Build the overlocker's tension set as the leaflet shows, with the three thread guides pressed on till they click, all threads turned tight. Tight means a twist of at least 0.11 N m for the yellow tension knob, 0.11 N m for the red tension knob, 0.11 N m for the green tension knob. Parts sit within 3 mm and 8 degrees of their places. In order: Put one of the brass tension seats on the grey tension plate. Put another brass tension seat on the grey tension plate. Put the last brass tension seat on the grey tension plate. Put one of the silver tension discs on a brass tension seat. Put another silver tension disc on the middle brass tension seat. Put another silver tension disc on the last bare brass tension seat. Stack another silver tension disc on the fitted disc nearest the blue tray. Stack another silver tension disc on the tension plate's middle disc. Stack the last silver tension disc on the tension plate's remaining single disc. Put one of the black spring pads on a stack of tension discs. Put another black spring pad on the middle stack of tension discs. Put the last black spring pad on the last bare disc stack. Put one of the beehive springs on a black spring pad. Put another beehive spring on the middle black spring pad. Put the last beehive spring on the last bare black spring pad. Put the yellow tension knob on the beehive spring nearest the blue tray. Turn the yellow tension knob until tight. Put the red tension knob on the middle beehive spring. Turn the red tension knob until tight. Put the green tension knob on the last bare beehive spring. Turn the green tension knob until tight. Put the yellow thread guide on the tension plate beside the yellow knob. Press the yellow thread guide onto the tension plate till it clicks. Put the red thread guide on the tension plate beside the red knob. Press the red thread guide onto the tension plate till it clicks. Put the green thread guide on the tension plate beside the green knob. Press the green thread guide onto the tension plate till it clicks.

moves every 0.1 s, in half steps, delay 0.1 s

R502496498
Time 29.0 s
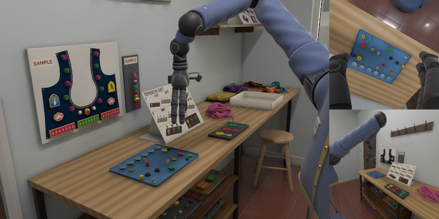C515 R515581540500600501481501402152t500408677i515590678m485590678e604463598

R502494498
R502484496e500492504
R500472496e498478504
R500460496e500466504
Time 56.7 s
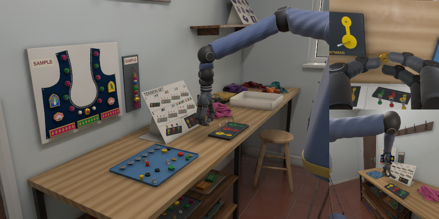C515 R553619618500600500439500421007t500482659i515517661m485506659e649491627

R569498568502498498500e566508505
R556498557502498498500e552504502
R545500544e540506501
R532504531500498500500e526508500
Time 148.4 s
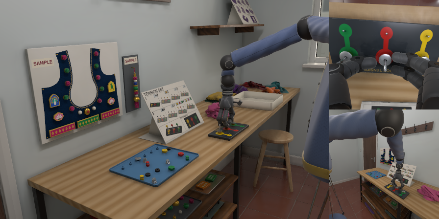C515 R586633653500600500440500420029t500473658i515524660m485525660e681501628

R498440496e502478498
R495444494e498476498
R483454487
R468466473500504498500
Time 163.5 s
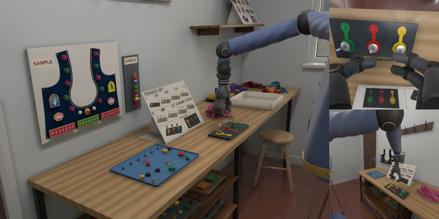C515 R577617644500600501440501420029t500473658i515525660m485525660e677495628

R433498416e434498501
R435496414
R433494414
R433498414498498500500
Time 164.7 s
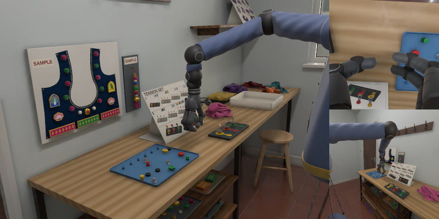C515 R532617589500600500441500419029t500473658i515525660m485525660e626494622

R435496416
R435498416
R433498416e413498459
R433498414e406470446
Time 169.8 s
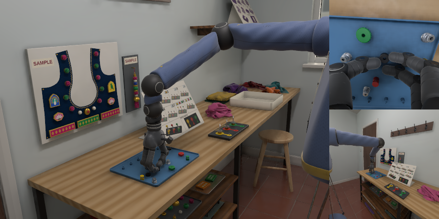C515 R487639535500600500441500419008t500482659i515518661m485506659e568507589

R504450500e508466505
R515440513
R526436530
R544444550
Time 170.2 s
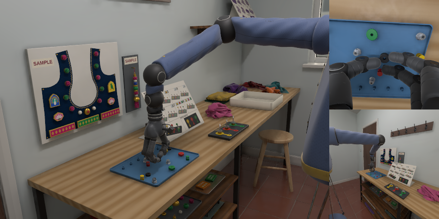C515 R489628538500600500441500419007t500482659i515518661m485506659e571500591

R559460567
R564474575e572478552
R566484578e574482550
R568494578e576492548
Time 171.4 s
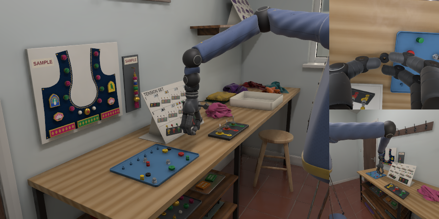C515 R532620589500600499441499419007t500482659i515518661m485506659e623490621

R568498580e583502521
R570498580e581500517
R570496580
R568496580
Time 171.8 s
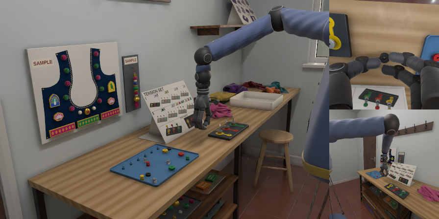C515 R545620605500600499441499419007t500482659i515518661m485505659e642490626

R566496580
R566496576e566502505
R561498569
R551498560
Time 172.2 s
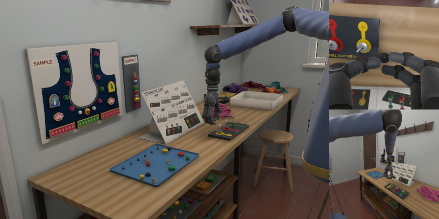C515 R560620623500600499441499419007t500482659i515518661m485505659e659491628

R542502548
R529504533
R518506520
R507502507
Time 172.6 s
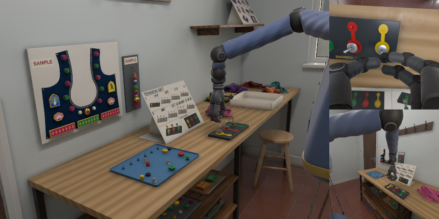C515 R570622635500600499441499419007t500482659i515518661m485505659e669492628

R502498498502500500500
hold
hold
hold
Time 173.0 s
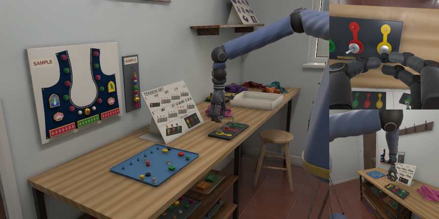C515 R571622636500600500441500419007t500482659i515518661m485505659e670493628

hold
hold
hold
R498496496
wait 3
R502502498
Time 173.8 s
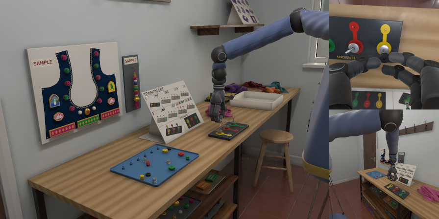C515 R570622636500600500441500419007t500482659i515518661m485505659e669493628

R502508498
R502508498e494506502
R500506498e494500500
R500506498
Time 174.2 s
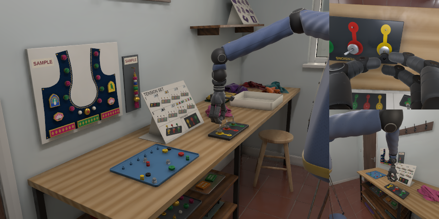C515 R571624636500600500441500419007t500482659i515518661m485505659e669493628

R500506496
R500508498
R500516498
R500520498
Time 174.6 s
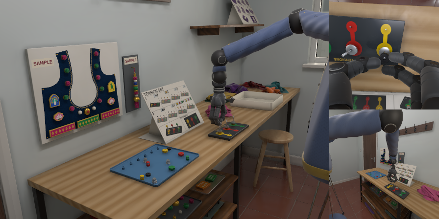C515 R571626636500600500441500419007t500482659i515518661m485505659e668494628

R500522498
R502520498
R502518496
R500512496
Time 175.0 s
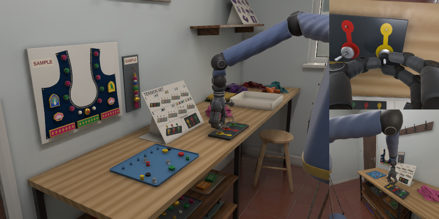C515 R571632636500600500441500419007t500482659i515518661m485505659e667496629

R498506498e500516502
R500502498e502516502
Re502514502
hold
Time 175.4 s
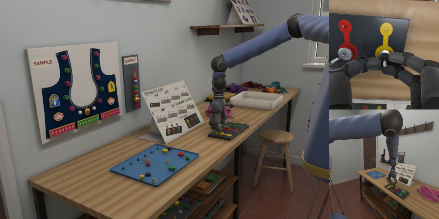C515 R571634636500600500441500419007t500482659i515518661m485505659e667499629

hold
Rt500502499i500496498
Rt500501500i500499499
Rt500499500i500501500m500501500
Rt500498500i500502500m500503500
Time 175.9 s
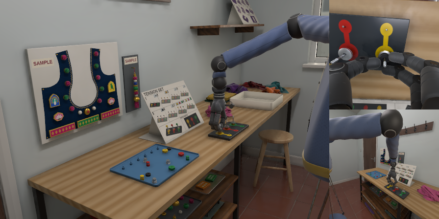C515 R571634636500600500441500419007t500482659i515518660m485505659e667499629

Rt500496500i500504500m500504500
Rt500495500i500505500m500505500
Rm500513501
Ri500501500m500512501
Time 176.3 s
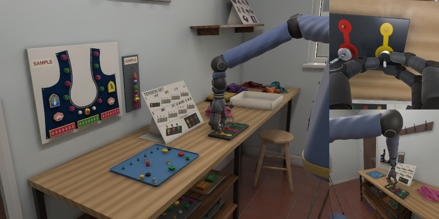C515 R571634636500600500441500419015t500478659i515522660m485509659e667499629

Ri500499500
Rt500501500
R500494496t500501500
R500482496m500501500
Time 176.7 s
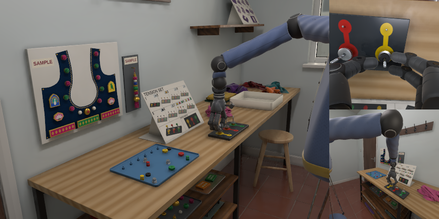C515 R571634636500600500441500419023t500476659i515523660m485520660e667499629

R500466498
R500450498
R498442496e506474497
R493450487500502500500
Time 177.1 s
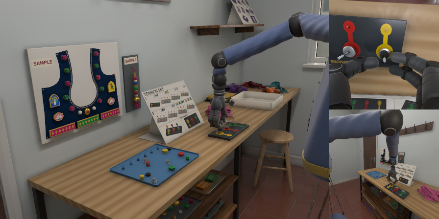C515 R571628636500600500441500419022t500477659i515522660m485521660e669497629

R484460477500504498500
R467470461500506498500
R452480444500510500500
R444488429500512500500e444498499
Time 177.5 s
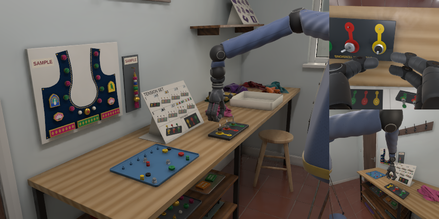C515 R567619631500600500439500421022t500477659i515522660m485521660e667493628

R436490421500514500500e428496496
R434492418500516500500e422500494
R435496416498518500500e422506492
R433496416498518500500e424508492
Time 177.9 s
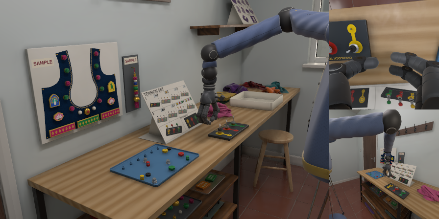C515 R555618618500600501432500427022t500477659i515522660m485521660e652491627

R433498416500520500500e419506487
R431496416500520502500
R433498414500520502500
R433498416500522500500e415514479
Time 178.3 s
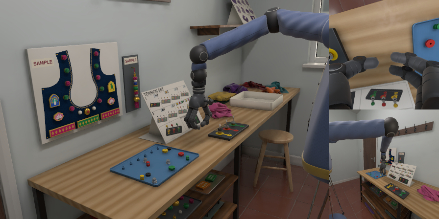C515 R538618597500600500420500439022t500477659i515522660m485521660e634492624

R433496416500524500500e416506475
R433496416500524502500e420512473
R433498416500522502500e418514469
R433498416500522500500e413508463
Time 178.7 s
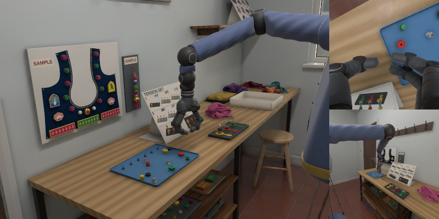C515 R523618579500600501411500455022t500477659i515522660m485522660e615494619

R433496414500522500500e411484455
R433496416500522502500e414484451
R433496416500520502500e418502451
R433500416498520500500e422514451
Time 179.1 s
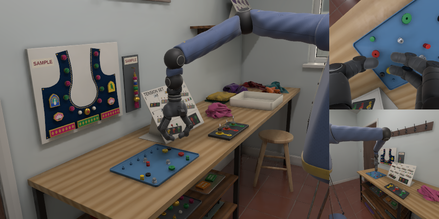C515 R508617561500600501404500471022t500477659i515522660m485522660e595491608

R432502418500518502500e422518447
R432506418500518502500e424524446
R434514418500518502500e425528442
R440524423500514502500
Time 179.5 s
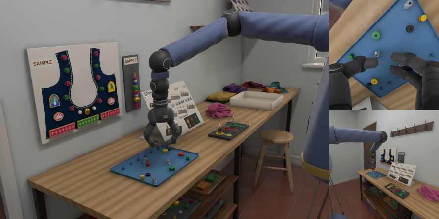C515 R493619543500600500401500485022t500477659i515522660m485522660e577494597

R445530431500512502500
R460540449500510502500
R475544466500506502500
R490538481500504502500
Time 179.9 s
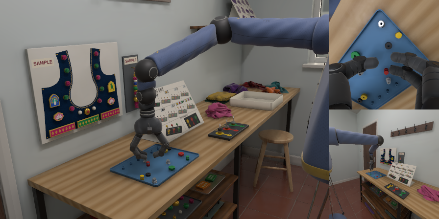C515 R481626529500600500400500495022t500477659i515522660m485522660e564502585

R497526492e493518493
R500512498
R500502498
hold
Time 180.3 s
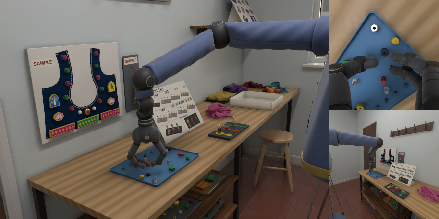C515 R479632527500600500400500497022t500477659i515522660m485522660e562506583

hold
hold
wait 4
R500518498
R500536498
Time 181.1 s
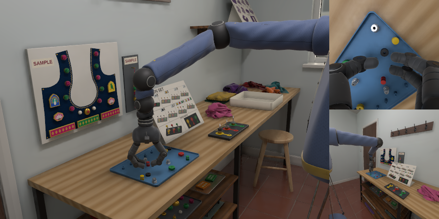C515 R479632527499600500400499497022t500477659i515522660m485522660e562506583

R500540496
R500530498
R502516498
hold
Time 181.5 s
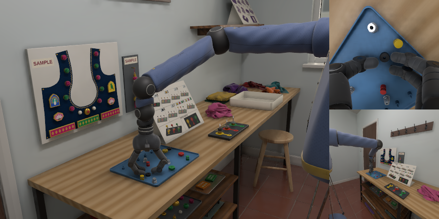C515 R479641527500600500400500497022t500477659i515522660m485522660e561512582

hold
Rt500504500i500496500m500496500
Rt500505500i500495500m500495500
Ri500495500m500495500
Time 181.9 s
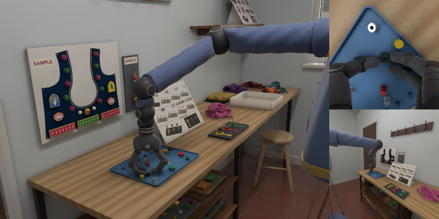C515 R479641527499600500400499497018t500479659i515520660m485520660e561512583

Rt500504500i500495500m500495500
Rt500498499i500499499m500495500
Rt500498499i500500499m500495500
Rm500495500
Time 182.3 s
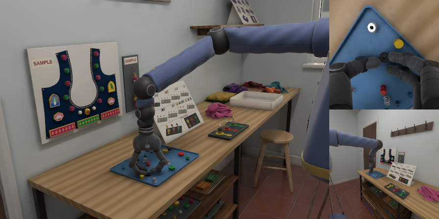C515 R479641527499600500400499497012t500481659i515517660m485514660e561512583

Rm500495500
Rm500495500
Rt500503500i500498500m500500499
Rt500504500i500497500m500498500
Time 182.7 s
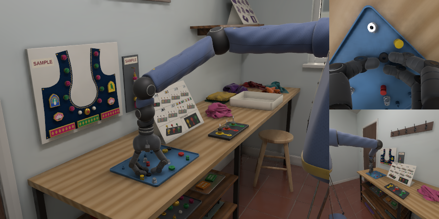C515 R479641527499600500400499497011t500479658i515518660m485509660e561512583

Rt500506500i500495500
Rt500501499i500499499m500499500
Rt500502498i500497498m500499499
R500498498
